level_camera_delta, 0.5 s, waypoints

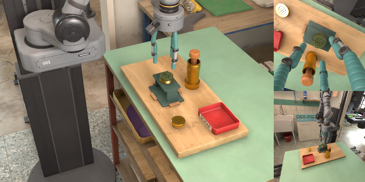R 91 772 1159, 0 100 0, -100 0 1, 68. Base. Camera 962, -1 62 79, 100 2 0

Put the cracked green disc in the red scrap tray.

R501563500500500500500 B500500500
